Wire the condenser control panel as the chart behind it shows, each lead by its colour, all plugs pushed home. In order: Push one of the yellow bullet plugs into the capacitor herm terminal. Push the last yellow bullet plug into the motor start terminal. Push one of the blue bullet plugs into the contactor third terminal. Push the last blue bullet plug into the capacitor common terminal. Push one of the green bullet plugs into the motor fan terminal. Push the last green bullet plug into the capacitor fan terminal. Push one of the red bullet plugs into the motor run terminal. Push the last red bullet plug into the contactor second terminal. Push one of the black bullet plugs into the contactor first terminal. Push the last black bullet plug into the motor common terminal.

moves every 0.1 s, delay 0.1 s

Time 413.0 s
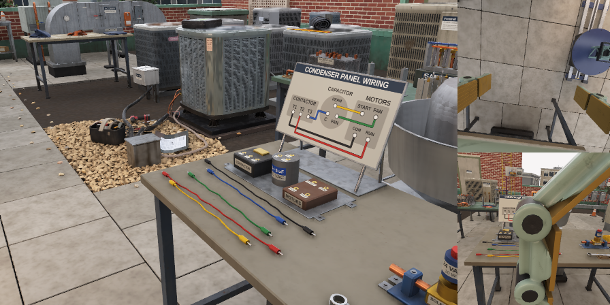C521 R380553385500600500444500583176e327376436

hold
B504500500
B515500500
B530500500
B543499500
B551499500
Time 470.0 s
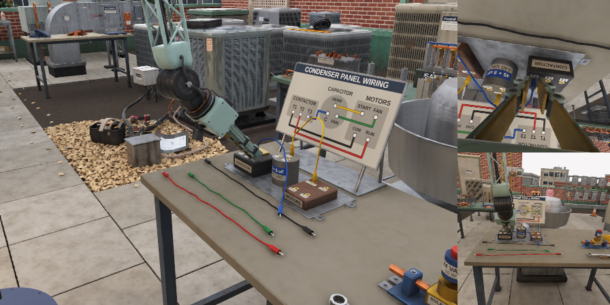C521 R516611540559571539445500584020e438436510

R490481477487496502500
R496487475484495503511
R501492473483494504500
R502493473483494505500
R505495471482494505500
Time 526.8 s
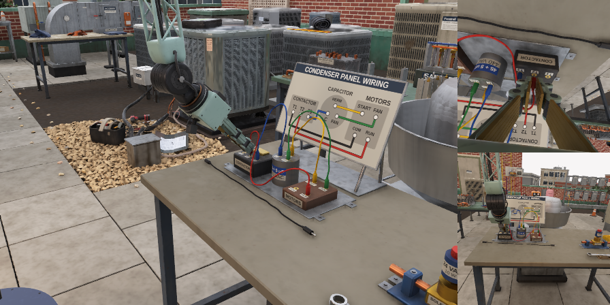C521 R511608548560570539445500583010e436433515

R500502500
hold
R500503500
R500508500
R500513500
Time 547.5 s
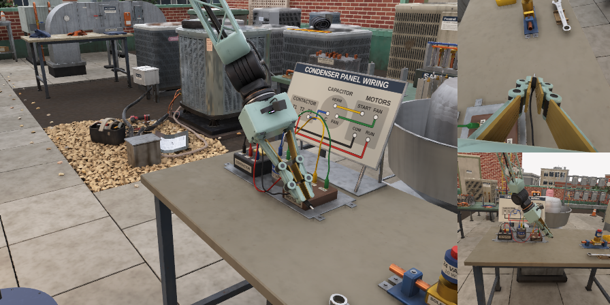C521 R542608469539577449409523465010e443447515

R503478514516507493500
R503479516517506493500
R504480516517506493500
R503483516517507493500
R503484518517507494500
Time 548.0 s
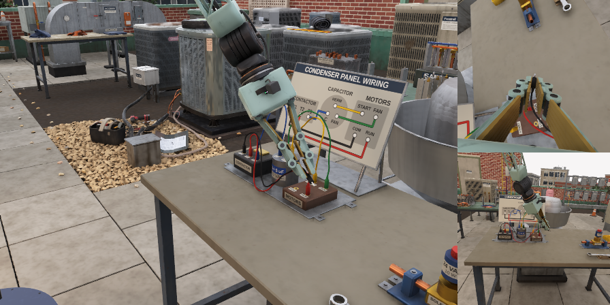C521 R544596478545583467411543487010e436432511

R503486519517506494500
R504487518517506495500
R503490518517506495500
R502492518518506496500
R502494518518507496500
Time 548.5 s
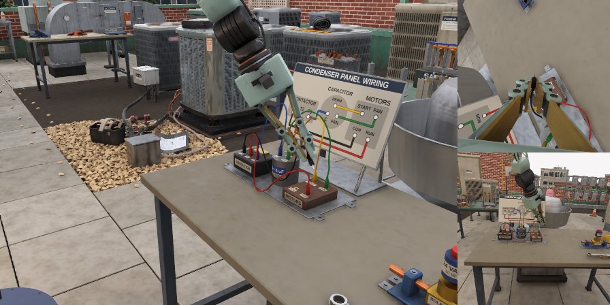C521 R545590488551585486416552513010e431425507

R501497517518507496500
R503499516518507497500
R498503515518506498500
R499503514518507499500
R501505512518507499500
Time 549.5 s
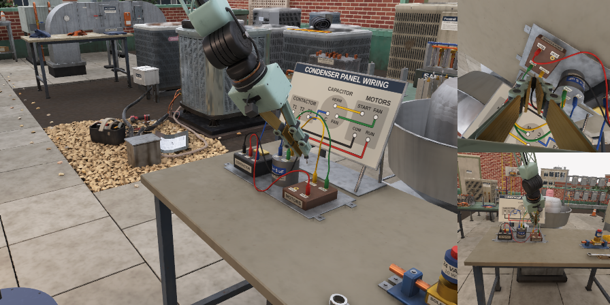C521 R545594502557579522431532565010e431428496

R493521499517508502500
R493524497517508502500
R493525495516508503500
R492523493513507503500
R493519494510505502500
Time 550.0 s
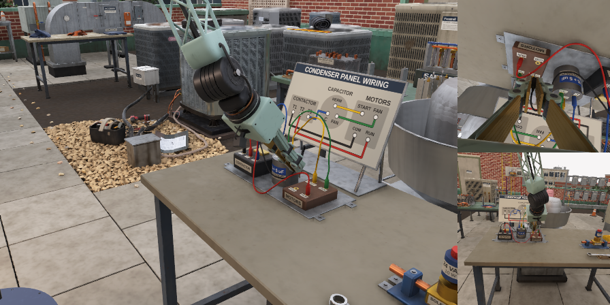C521 R541606501558573536442507581010e436440485

R496511496506503501500
R499503499
hold
hold
hold
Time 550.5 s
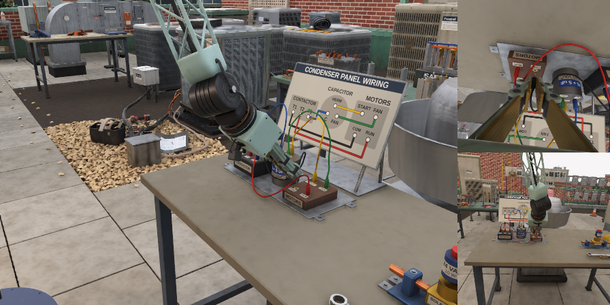C521 R540609499559571539445500583010e437445481

R500503500
R500506500
R500507500
R500506500
R500505500
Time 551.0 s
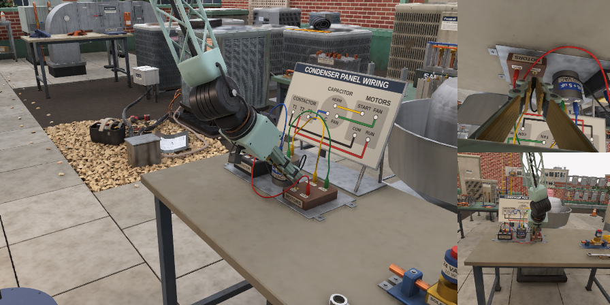C521 R540612499559571539445500583010e438446481

R500505500
hold
hold
hold
R500507500
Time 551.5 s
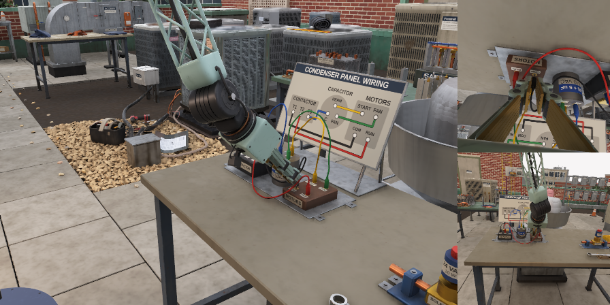C521 R540613499559571539445500583010e438448481

R500513500
R500516500
R499517500
R500517500
hold
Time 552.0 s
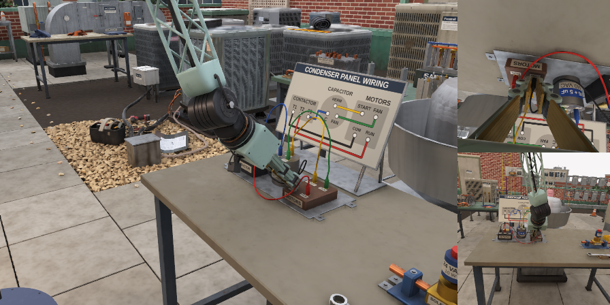C521 R540616499560570540445500583011e440451480

R500510501
hold
R500509501
R500504501
R500499501
R500498500
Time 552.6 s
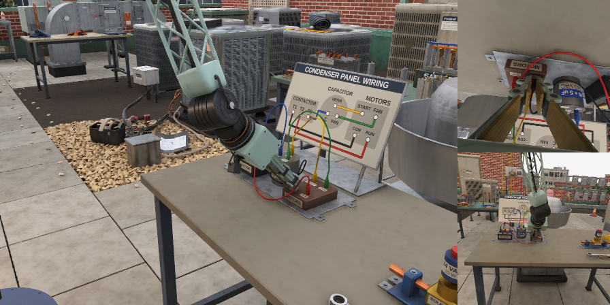C521 R540617499559570539445500583010e440451480

hold
hold
R500498500500500500510
R500498500500500500509
hold
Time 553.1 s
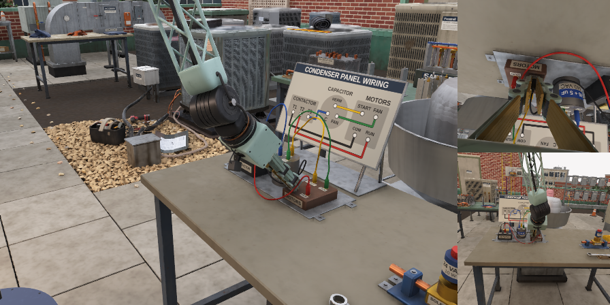C521 R540616499558572538445500584010e440450481

hold
hold
hold
R500501500
hold
hold
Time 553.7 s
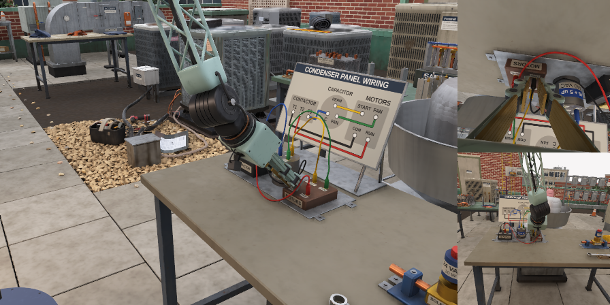C521 R540616499559571538445500584020e439450481

hold
R493492496
R485482490
R477471484
R473466481
R469463480
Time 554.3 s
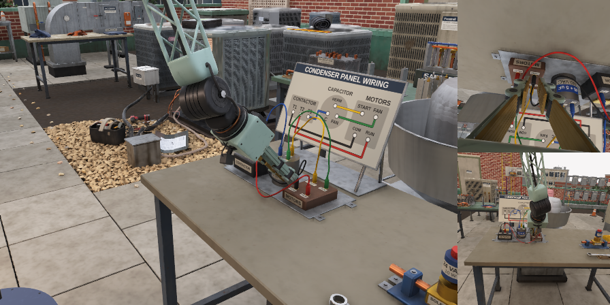C521 R534609495560571538446501584020e435442478

R469462480500499501540
R473467482
R478474486
R485482490
R491489494
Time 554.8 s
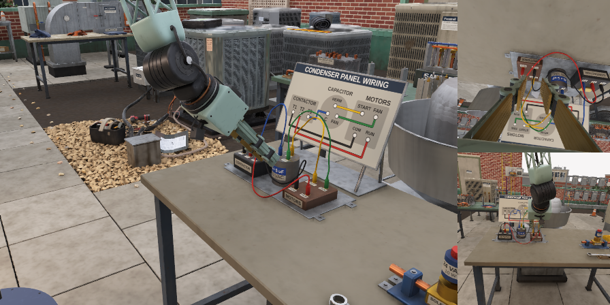C521 R519591486560571537446501584041e422424472

R495495497
R498499499501499501500
R500500500
hold
hold
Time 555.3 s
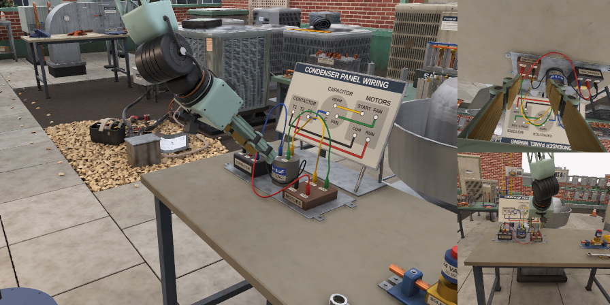C521 R516588484559571539445500583060e420421470

hold
hold
R500499499
hold
hold
hold
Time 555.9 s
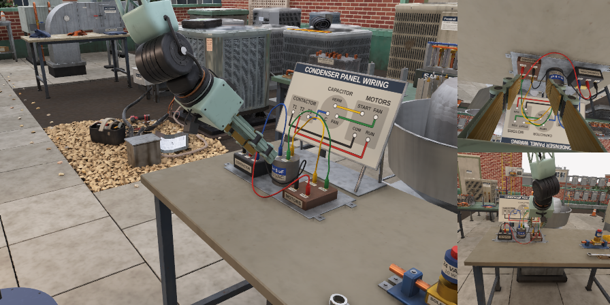C521 R516587484559571539445500583060e419421470

hold
hold
hold
hold
hold
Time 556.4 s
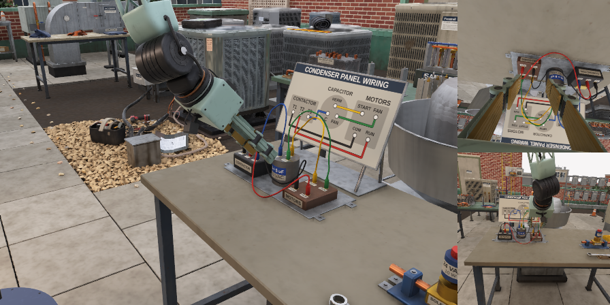C521 R516587484559571539445500583060e419421470

hold
hold
hold
hold
hold
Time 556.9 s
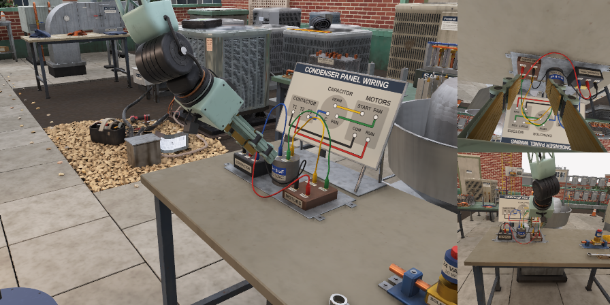C521 R516587484559571539445500583060e419421470

done
